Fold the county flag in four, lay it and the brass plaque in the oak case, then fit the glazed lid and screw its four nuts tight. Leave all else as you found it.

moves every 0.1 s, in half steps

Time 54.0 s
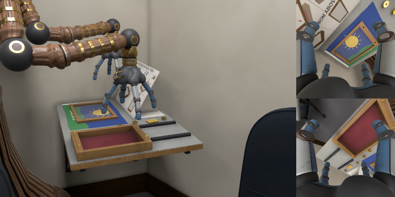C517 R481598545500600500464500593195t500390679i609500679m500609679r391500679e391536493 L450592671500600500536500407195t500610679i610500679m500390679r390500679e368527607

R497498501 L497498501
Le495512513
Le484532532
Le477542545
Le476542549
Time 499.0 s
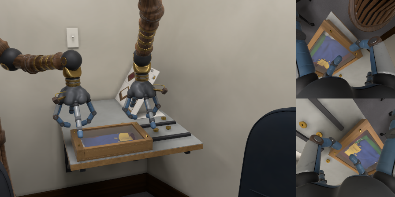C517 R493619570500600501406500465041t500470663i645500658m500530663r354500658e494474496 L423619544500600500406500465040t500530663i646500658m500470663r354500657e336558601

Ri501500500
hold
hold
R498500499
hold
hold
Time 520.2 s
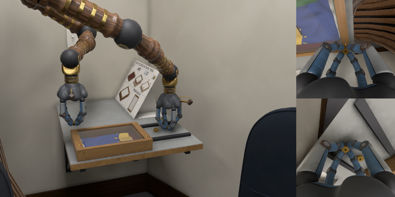C517 R526642605500600500406500466022t500479679i520500679m500520679r480501679e479521526 L417620562499600499447499415020t500519678i520500678m500480678r480500678e414529664

Ri469500480m500470480r531499479
hold
Rr530497481
Ri469502480m498471481r529496481
hold
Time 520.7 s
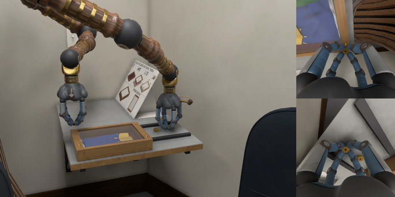C517 R526642605500600500406500466020t500480678i520499678m501519678r481502678e479521526 L417620562499600499447499415020t500519678i520500678m500480678r480500678e414529664

R498494499
R498480499
R498462499e514478497
R499446497e521468489
R497436497499500502500e521466484
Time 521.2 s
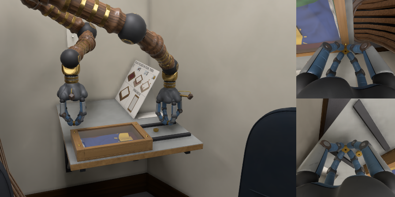C517 R527633605501600500406501466020t500480678i520499678m501519678r481502678e483516523 L417620562499600499447499415020t500519678i520500678m500480678r480500678e414529664

R495422492i469503480m497471481r529495481e526460476
R489416483499496502500e530454460 Li471502481m502529482r528499482
R475440454499482502500e529464434
R460472425499468502500e525478416
R454492412499462502500e519490411
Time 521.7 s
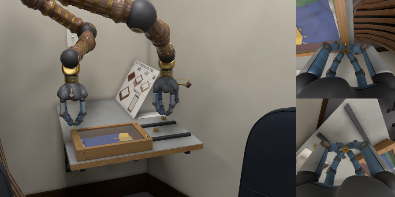C517 R520619594501600500413501451020t500480678i520500678m500519678r480500678e491504506 L417620562499600499447499415020t500519678i520500678m501480678r480500678e414529664

R453498410499462502500e514490413
R452502411499462502500e508490416
R452502411499462502500e504490420
R452502411499462502500e501490423
R454502412499464502500e499486425
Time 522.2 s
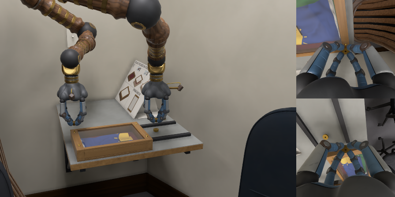C517 R508620570501600501436501423020t500480678i520500678m500519678r480500678e494500481 L417620562499600499447499415020t500519678i520500678m501480678r480500678e414529664

R453502414499466502500e496484430
R458500420497466501500
R464500437497472501500
R474500456499482502500
R487500478499490502500
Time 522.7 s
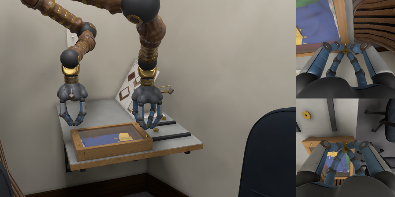C517 R499620552500600500456501410020t500480678i520500678m500519678r480500678e492495464 L417620562499600499447499415020t500519678i520500678m501480678r480500678e414529664

R494500493
hold
hold
hold
hold
R498518499 L496518500
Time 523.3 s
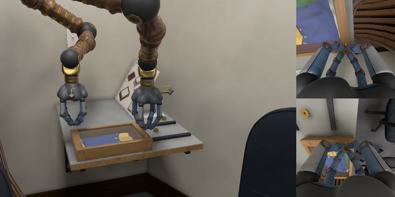C517 R499620552500600500457500410020t500480678i520500678m500519678r480500678e492495463 L417620562499600499447499415020t500519678i520500678m501480678r480500678e414529664

R498536499 L496536500
R497532501 L495532502
R497520501 L497520503
R497514501 L497514501
R497510501 L498510499
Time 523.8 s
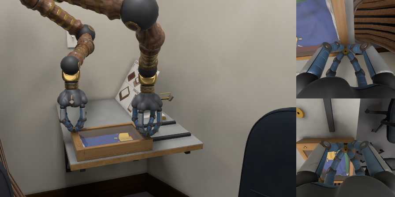C517 R499627552500600500457500410020t500480678i520500678m500519678r480500678e491500465 L416627562499600499447499415020t500519678i520500678m501480678r480500678e412532663

L497506501
R498500499 L497502501
hold
hold
R498500499500544500500 L497502501501540498500e540464491
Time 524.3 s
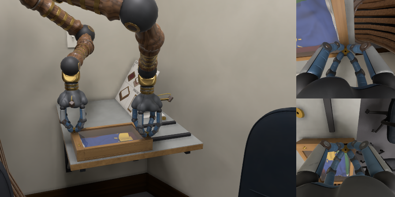C517 R499628552500600500457500410020t500480678i520500678m500519678r480500678e491501465 L417628562499600499447499415020t500519678i520501678m501480678r480500677e412533663

R498500499500586500500e488534487 L497502501501580498500
R498500499500602500500t501521487m497471481r529496481 L497502501500596500500
R498500499500602500500 L497502501499596502500e568422468
R497498501500602500500 L497502501500596500500
R497500501498602499500 L497502501502596501500e565422452
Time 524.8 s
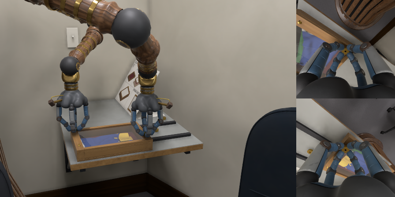C517 R499629552499600500401499488020t500480678i519500678m499519678r480500678e486512459 L416628562500600499400500492020t500519678i520500678m501480678r480500677e430514655

R497500501498602499500 L499502502502596501500
R497500501500602500500e475548488 L499502502499594502500e556424442
R497500501500602500500 L499502502499594502500
R497500501500604500500 L498502499500598500500e548426428
R497500501500604500500t501521487i470500480 L500502500500600500500
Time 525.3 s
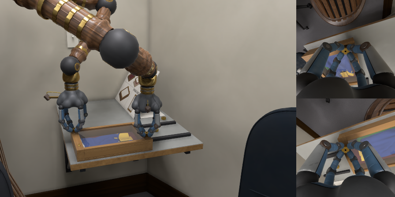C517 R499629552499600500427499569020t500480678i519501678m499519678r480500678e478525455 L417628562500600500425500567020t500519678i520500678m500480678r480500677e444494639

R497500501498604499500 L500502500502598501500e539430414
R497498501498604499500 L498502499502596501500
R498500499501602498500 L498502499500596500500e519460445
R498500499501602498500e460554504 L498502499500596500500e505486481
R497500501498602499500 L498502499500596500500e501498496
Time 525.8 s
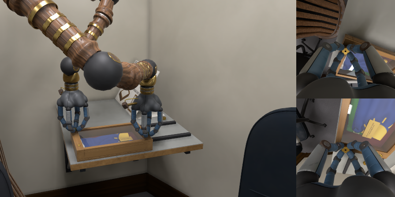C517 R499629552500600501527499596020t500480678i520500678m499519678r480500678e467541454 L417628562500600501516499599020t500519678i520501678m500480678r480500677e451481623

R499500502498602499500 L498502499500596500500e501500498
R497500501500600500500 L498502499500596500500e500502500
R497500501500600500500 L498502499500596500500e500502500
R497500501500602500500t501521487m499471481r530498481 L498502499500594500500e499502502
R497498501499602497500 L498502499498594499500e499502504
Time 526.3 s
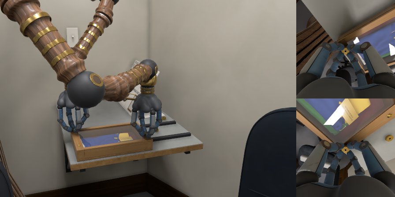C517 R499629552499600500591500542020t500480678i519500678m499519678r480499678e453555458 L417628562500600501582500557020t500519678i520501678m500480678r480500677e451481623

R497500501499602497500 L498502499498596499500t500479487i471501481m500529482r527500483e499502504
R497500501501602498500 L498502499501596498500e500502504
R497500501500602500500t501521487i470500480r530500481 L498502499501596498500e499504502
R497498501498600499500 L496502499500596500500e501498503
R497500501498600499500 L496502499500594500500e501498503
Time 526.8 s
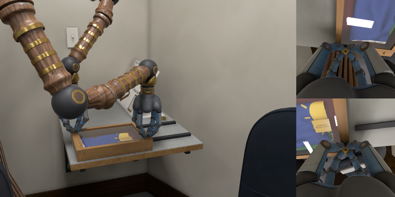C517 R499629552499600500580500440020t500480678i520500678m500519678r480499678e438568468 L417628562500600500592500462020t500519678i519500678m500480678r480501677e451482623

R497500501499602497500 L496502499500594500500e500500504
R497498501499602497500 L496502499500596500500e499504504
R497498501499600497500 L496502499500596500500e499504504
R497500501499600497500 L496502500500594500500i471502481m502529481r528498482e499502508
R497500501501602498500 L496502500500594500500e500500506
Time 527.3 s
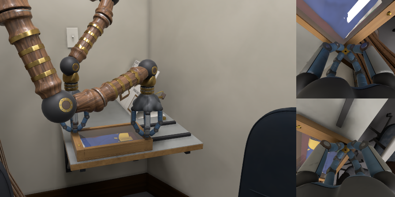C517 R499629552500600500496500400020t500480678i520500678m500519678r480500678e427575479 L417628562501600500528500404020t500519678i519500678m500480678r480500677e451482623

R497498501500598500500 L496502500500590500500e500500506
R497494501498562499500 L497498501500560500500e499498502
R497492501499522497500 L497494501
R497490501
L496494499500500500500
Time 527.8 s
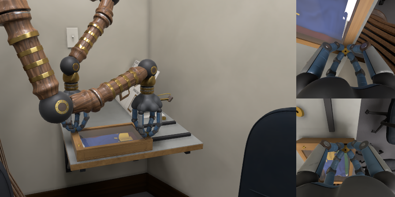C517 R499628552500600500459500409020t500480678i520500678m500519678r480500678e422577483 L417628562500600500493500400020t500519678i520500678m500480678r480500678e451482623

L496494499
hold
hold
R497498501 L497498501
hold
hold
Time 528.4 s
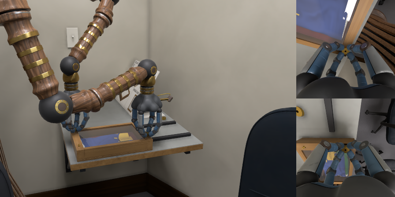C517 R499629552500600500459500409020t500480678i520500678m500519678r480500678e422577483 L417628562500600500493500400020t500519678i520500678m500480678r480500677e451482623

hold
R497494501t500514492i479500488m498480489r520500489 L497496501t500486492i480502489m501520489r519499490
R497492501500498500500t500503499i495500498m499495498r505500498 L497494501500498500500t500497498i495500498m500505498r505500498
R498492499500496500500t500499500i501500500m500501500r499500500 L497494501500496500500t500501500i501500500m500499500r499500500
R498494499500488500500t500499500i501500500 L497496501500490500500t500501500i501500500m500499500
R497494501500454500500t500499499i501500499m500501499r499500499 L497498501500454500500t500501499i501500499m500499499r499500499
R497496501500416500500t500498499i502500499m500502499r499500499e531488475 L497498501500414500500t500502499i502500499m500498499r498500499
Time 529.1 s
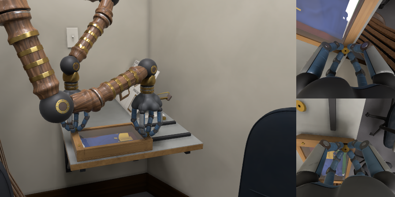C517 R499628552500600500475500403025t500477679i522500679m500522679r477499679e424577482 L417628562500600500509500400025t500522678i522500679m500477679r478500678e450484627

R497498501500396500500t500496499i505500499m500505499r495500499 L497500501498394499500t500504499i503500499m500497499r496500499
R498500499500392500500t500496500i505500500m500506500e543478461 L497502501499388497500t500503500r497500500
R498500499500390500500t500497501m500504501 L497502501501386498500t500503501i503500501
R498498499499390502500e555468457 L498500499500388500500t500502501m500498501r498500501
R496498499499390502500e562462455 L498500499500388500500i502500501
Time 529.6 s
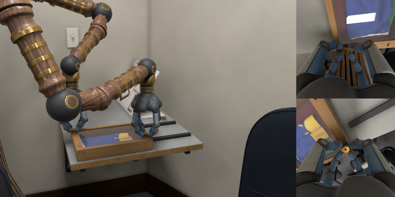C517 R499628552501600500570499428035t500473679i527500678m500528679r473499678e434571471 L417628562500600500591500459032t500526678i526500678m500474678r475500678e436506650

R498498499499390502500 L497500501501388498500
R498498499501390503500e562454459 L497500501501388498500r499500501
R498498499501390503500 L498500499501388498500t500501500
R500498500502390501500e565444465 L498502499501388498500
R499498502502390501500 L496502499501388498500
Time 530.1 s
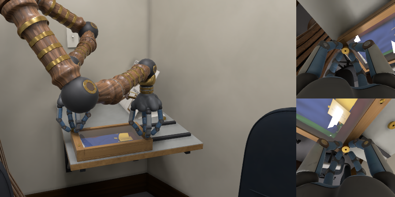C517 R499628552501600500597499526035t500473679i527500678m500527679r473499678e450559460 L417628562500600500580500561034t500527678i527500679m500473679r473500679e414531662

R500498500499390502500 L496500500501388498500
R498498499499390502500e561438485 L497500501503388499500
R497498501501390503500 L497502501502388501500
R497498501501390503500 L498502499500388500500e397582478
R498498499502392501500 L496500499501390498500
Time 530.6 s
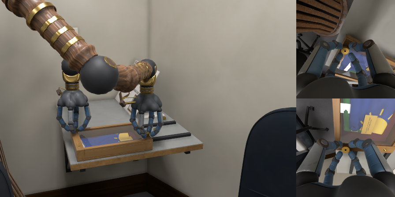C517 R498628552500600500535500594035t500473679i527500678m500527679r473499678e465542455 L417628562499600500495500600034t500527678i527500679m500473679r473500679e387554661

R500496500500394500500e549438499 L496500499503392499500
R497496501500396500500 L496500499503394499500
R499498502499396502500 L497500501501394498500
R498498499499396502500 L497500501501394498500
R498498499500396500500e538444512 L498500499503394499500e426546442
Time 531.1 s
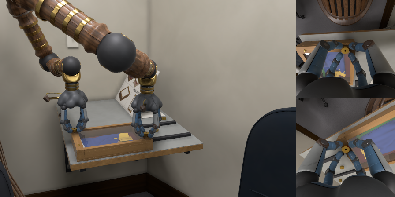C517 R499628552500600500432500573035t500473679i527500678m500527679r473499678e477527455 L417628562499600499407500537034t500527678i527500679m500473679r473500679e363570650

R497498501502396501500 L496500499502394501500
R497498501501398503500 L496500499502396501500
R500498500500400500500 L497500501503398499500
R500498500500400500500e528450521 L497500501501398498500e455518455
R497498501500416500500 L498498499501416498500
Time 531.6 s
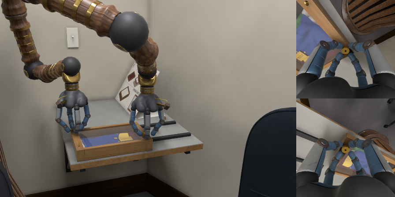C517 R499629552500600500400500494035t500473679i527500678m500527679r473499678e486512459 L417628562499600500413499451034t500527678i527500679m500473679r473500679e347578637

R497496501500456500500 L498498499500456500500
R496498500500488500500 L497500501500488500500
hold
hold
hold
hold
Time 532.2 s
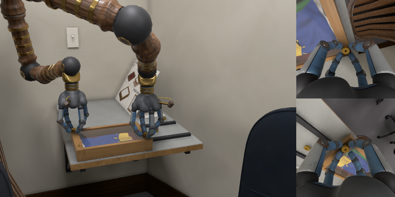C517 R499628552500600500406500466035t500473679i527500678m500527679r473499678e487510461 L417628562500600499431499427034t500527678i527500679m500473679r473500679e345578635

hold
R497498501 L496498500
hold
L497500501
hold
Rt500502500i499500500m500498499 Lt500499500i498500500m500501500r502500500
R499498502t500507500i494500500m500492499r506501500 Lt500494500i493500500m500507500r508500500
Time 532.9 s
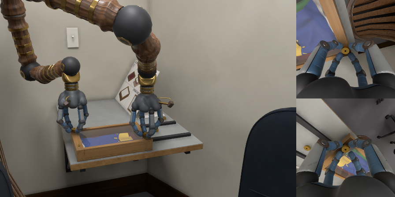C517 R499628552500600500406500466035t500473679i527500678m500527679r473499678e487510461 L417628562500600499431499428034t500527678i527500679m500473679r473500679e345578635

R499498502500502500500t500511500i489500501m500488500r511501501 L499500502500502500500t500489500i489500500m500511500r511500500e509498505
Rt500505500i490500500m500490500r511500500 Lt500498499i496500498m500503498r504500498e511498506
R497500501500504500500t500500499i498500500m500501500r505500500 L499500502500504500500t500495496i489500493m500509494r510500493
R497500501500504500500t500505497i494500496m500493496r505500497 L497500501t500487491i479500486m500518488r519500487
R497500501500506500500t500513494i483501490m500483490r514500491 L497498501500506500500t500486492i478499487m500518489r520500488
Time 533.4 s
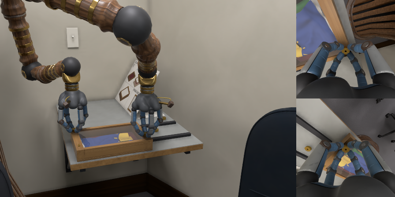C517 R499628552500600500405500468024t500479679i522499680m500522680r479500680e487510461 L417629562499600499429499429021t500522677i521500678m500481677r480500677e346578636

R497500501500536500500t500519491i474501485m500473485r524500485 L497496501500538500500t500489494i481500489m500514492r516500491
R497500501500576500500t500521488i469501481m500469481r529500482 L497496501500578500500i482500490
R497498501500598500500i470500481m500469480e476544484 L497496501500600500500t500488494i480501489m501515492r517500491e545480540
R497498501500604500500 L498496499498606499500t500486492i477501486m501518489r520500488
R497498501500604500500 L497496501498606499500t500484491i474501484m501522487r524500486
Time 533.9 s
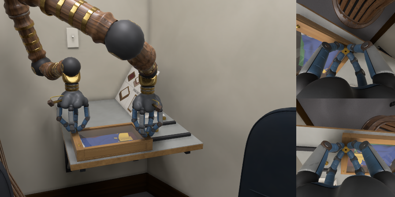C517 R499628552499600500410499544020t500481679i520500679m500521679r481500679e482519457 L417629562499600500400499502020t500521677i520500678m500481676r480500677e356574645

R497498501498604499500 L497496501500606500500r524500485e571464550
R497498501499606497500 L497496501500606500500
R497498501501606498500e465552495 L498496499497606501500
R497498501500604500500 L498496499497606501500
R497498501500604500500 L497496501500606500500
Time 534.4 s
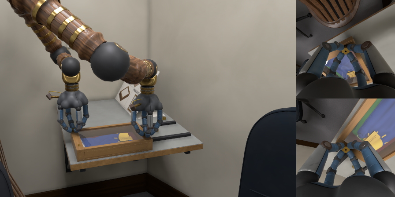C517 R499629552499600500488500599020t500481679i520500679m500520679r481500679e472534454 L417629562500600501449499586020t500521677i520500678m500481676r481500677e378561658

R497498501500606500500 L497496501500608500500
R498498499498608499500e454558508 L497496501499610502500e593426525
R497498501499608497500 L497496501499612502500
R497498501499610497500e451556518 L497496501498612499500
R498498499500610500500 L497496501498612499500
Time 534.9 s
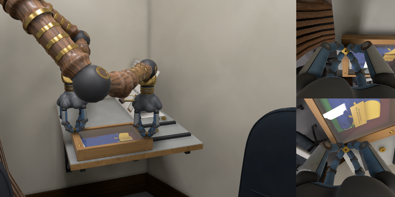C517 R499629553500600500573500568020t500481679i520500679m500520679r481500679e458551457 L417629562500600501540499592020t500521677i520501678m500481676r481500677e405540663

R497498501500610500500 L497496501499612502500
R497498501499610497500e445554533 L497496501499612502500
R498498499499610497500 L497496501500612500500
R498498499499610497500e447546540 L497496501500610500500
R496498500498608499500 L497496501499610502500t500483490m501521488r523501486
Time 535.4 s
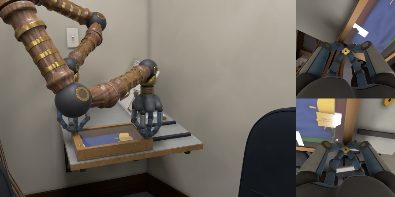C517 R499629552500600500592500461020t500481679i520500679m500520679r481500679e442566465 L417629562501600500600499498020t500521677i520501678m500481676r481500677e429516655

R497498501499608497500e451536546 L497496501499612502500
R497498501501610498500 L497496501500612500500
R497498501501610498500i471499482m502470481r528501482e458528544 L498496499500612500500
R496498500498610499500 L498496499500612500500
R496498500498606499500e473516539 L498496499500608500500
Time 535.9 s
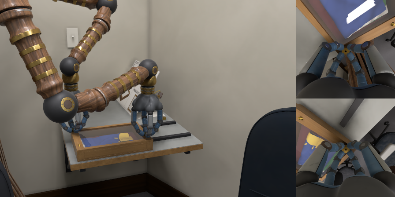C517 R499629552499600500512500401020t500481679i520500679m500520679r481500679e428575478 L417629562501600500546499411020t500521677i520500678m500481677r481500677e446493636

R497498501499598497500 L499496502500600500500
R497498501499586497500 L499496502502588501500i473501483e522448442
R496498500498552499500 L497496501502554501500
L497496501
Lt500485492i477501486m501518490r520501489
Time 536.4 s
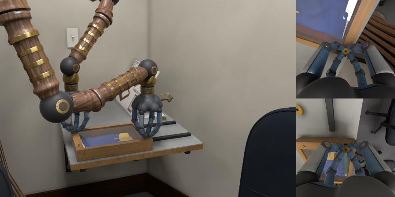C517 R499629552499600500462499408020t500481679i520500679m500520679r481500679e423577483 L417629562500600500495500400020t500521677i520501678m500481677r481500677e451482623

Lt500489493i481501489m501513493r515501492
R497498501501500498500
hold
R497498501500500500500
L500494500
